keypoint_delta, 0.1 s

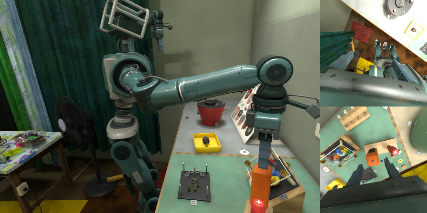R 234 275 402, 0 100 0, -51 0 -86, 61. L -2 18 1311, 0 100 0, 13 0 -99, 110. Base. Camera 541, -2 30 95, 100 8 0

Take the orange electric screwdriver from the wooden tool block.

R502525502499500501497500503 L500500500 B500500500
